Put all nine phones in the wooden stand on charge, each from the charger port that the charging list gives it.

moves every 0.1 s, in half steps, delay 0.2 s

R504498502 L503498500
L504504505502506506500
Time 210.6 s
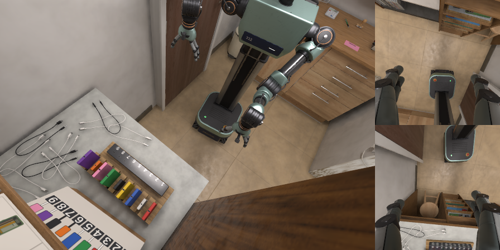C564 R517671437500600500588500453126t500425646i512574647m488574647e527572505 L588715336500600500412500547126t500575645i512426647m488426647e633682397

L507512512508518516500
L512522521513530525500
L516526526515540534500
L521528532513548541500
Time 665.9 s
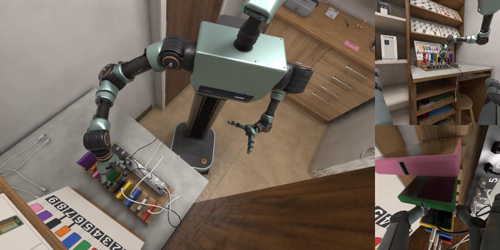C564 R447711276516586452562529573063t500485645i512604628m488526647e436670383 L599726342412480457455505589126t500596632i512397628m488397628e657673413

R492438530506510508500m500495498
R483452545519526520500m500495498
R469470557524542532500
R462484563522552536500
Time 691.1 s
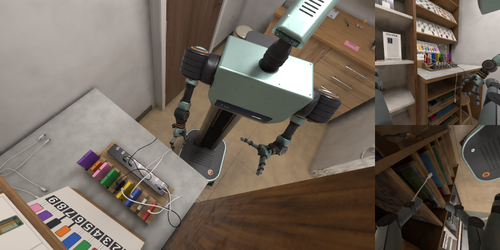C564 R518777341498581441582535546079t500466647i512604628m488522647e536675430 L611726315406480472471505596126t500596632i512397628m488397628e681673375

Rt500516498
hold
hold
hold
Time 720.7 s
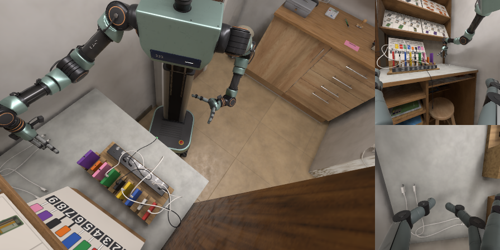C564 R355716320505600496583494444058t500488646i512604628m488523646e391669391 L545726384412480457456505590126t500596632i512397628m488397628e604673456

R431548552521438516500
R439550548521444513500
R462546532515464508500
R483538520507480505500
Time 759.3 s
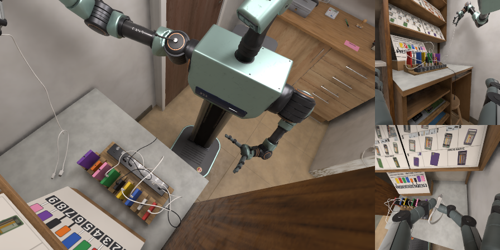C564 R380596353479569430412517543047t500490644i512604628m488506643e430622414 L584726318403480489488505599126t500596632i512397628m488397628e664673365

hold
hold
hold
hold
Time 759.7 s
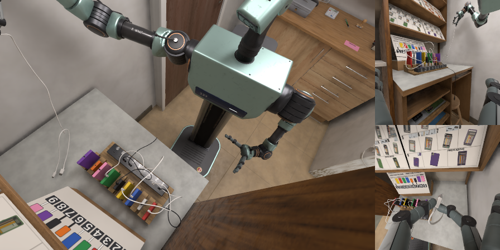C564 R380596353479569430412517543047t500490644i512604628m488506643e430622413 L584726318403480489488505599126t500596632i512397628m488397628e664673365

hold
hold
hold
hold
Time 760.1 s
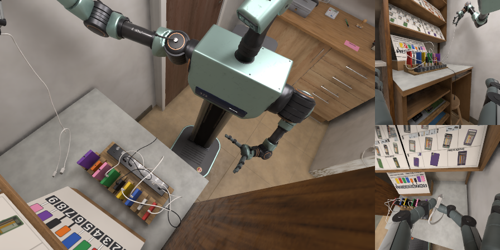C564 R380596353479569430412517543047t500490644i512604628m488506643e430622413 L584726318403480489488505599126t500596632i512397628m488397628e664673365

hold
hold
hold
hold
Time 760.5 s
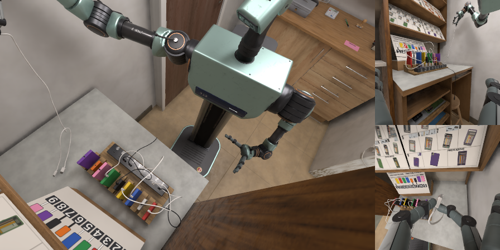C564 R380596353479569430412517543047t500490644i512604628m488506643e430622413 L584726318403480489488505599126t500596632i512397628m488397628e664673365

hold
hold
hold
hold
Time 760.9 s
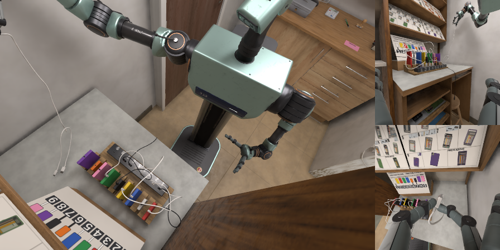C564 R380596353479569430412517543047t500490644i512604628m488506643e430622413 L584726318403480489488505599126t500596632i512397628m488397628e664673365

hold
hold
hold
R488512492500508497500
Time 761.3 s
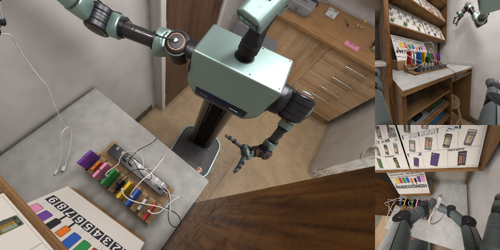C564 R380596353479569430412517543047t500490644i512604628m488506643e430622413 L584726318403480489488505599126t500596632i512397628m488397628e664673365

R473526483499516493500
R462534479500520490500
R458538478500522490500
R457542476501520492500
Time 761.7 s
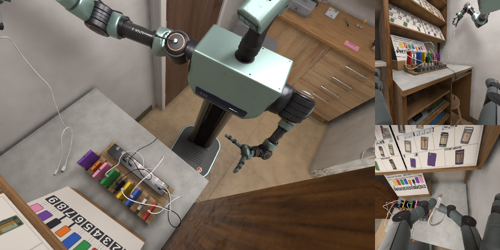C564 R378598352478569431414519547047t500490644i512604628m488506643e431622414 L584726318403480489488505599126t500596632i512397628m488397628e664673365

R456544479503516497500
R458542480504510505500
R458540483506504511500
R462530485511494519500
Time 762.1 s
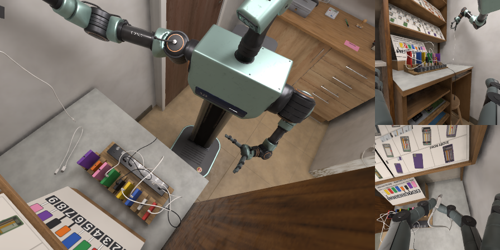C564 R368607347473571435423525559047t500490644i512604628m488506643e429626410 L584726318403480489488505599126t500596632i512397628m488397628e664673365

R464522485513484528500
R470514486513476531500
R481504490514474530500
R487498490514474530500
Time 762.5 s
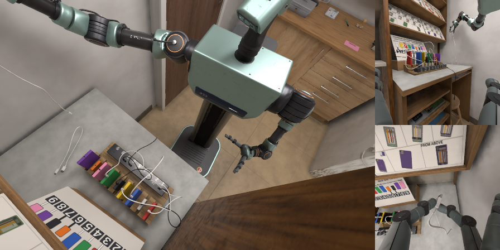C564 R357616343465571439419509557047t500490644i512604628m488506643e428629406 L584726318403480489488505599126t500596632i512397628m488397628e664673365

R488494492513474531500
R491494492514474530500
R492492494514474530500
R492492494512476527500
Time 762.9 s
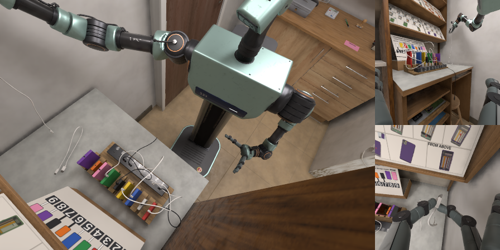C564 R353617341462569439409485540047t500490644i512604628m488506643e427630402 L584726318403480489488505599126t500596632i512397628m488397628e664673365

R495494494509482521500
R499496496506490511500
hold
hold
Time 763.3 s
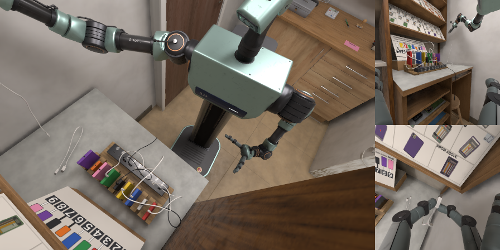C564 R350616339459567438409464521047t500490644i512604628m488506643e427631399 L584726318403480489488505599126t500596632i512397628m488397628e664673365

R504496502
hold
hold
hold
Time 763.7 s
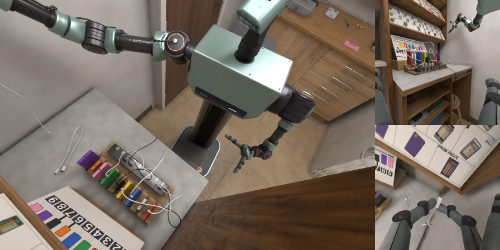C564 R350616339459568439409463520047t500490644i512604628m488506643e427631398 L584726318403480489488505599126t500596632i512397628m488397628e664673365

hold
hold
hold
hold
